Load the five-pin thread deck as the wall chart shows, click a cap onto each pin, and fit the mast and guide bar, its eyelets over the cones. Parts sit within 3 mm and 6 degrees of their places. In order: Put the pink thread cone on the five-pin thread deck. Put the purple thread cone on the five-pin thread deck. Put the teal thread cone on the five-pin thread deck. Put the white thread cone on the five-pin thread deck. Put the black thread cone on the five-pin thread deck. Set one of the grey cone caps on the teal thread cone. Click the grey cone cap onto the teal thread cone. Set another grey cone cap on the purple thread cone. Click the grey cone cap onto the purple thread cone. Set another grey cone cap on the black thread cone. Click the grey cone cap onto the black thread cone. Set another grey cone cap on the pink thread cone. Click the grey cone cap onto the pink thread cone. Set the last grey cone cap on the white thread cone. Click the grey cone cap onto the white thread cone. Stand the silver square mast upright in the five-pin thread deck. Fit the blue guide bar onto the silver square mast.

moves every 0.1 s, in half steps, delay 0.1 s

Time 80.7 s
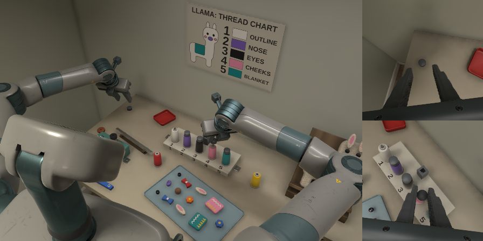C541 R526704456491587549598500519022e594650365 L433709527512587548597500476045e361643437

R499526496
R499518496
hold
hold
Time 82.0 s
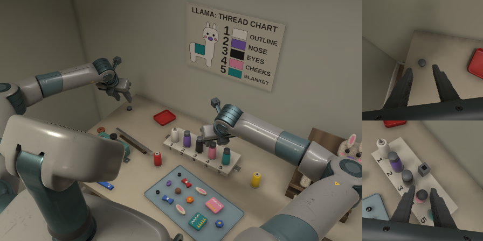C541 R525706456490586549598500520033e594651365 L433709527512587548597500476045e361643437

hold
hold
R501494497
hold
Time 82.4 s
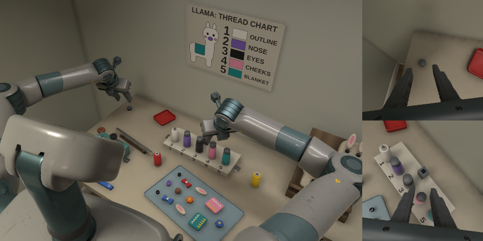C541 R525703456490587549598500520033e594649365 L433709527512587548597500476045e361643437

R501496497500500500466
R499498498
hold
hold
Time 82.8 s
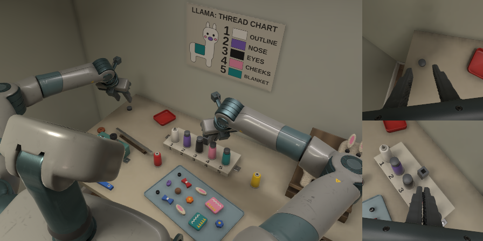C541 R525703456490587549598500520000e594649366 L433709527512587548597500476045e361643437

R501506497
R501518497
R501530497
R501538497
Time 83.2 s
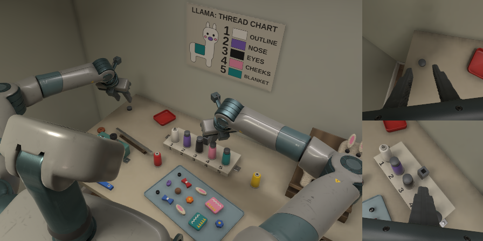C541 R525704457490587549598500520000e594651365 L433709527512587548597500476045e361643437

R500540496
R500552496
R500556496
hold
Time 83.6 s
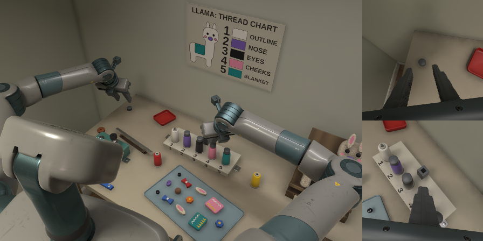C541 R525705457490585551598499520000e594652365 L433708526512586549597500476045e361643437

R501556497
hold
hold
hold
R501538497 L503520514
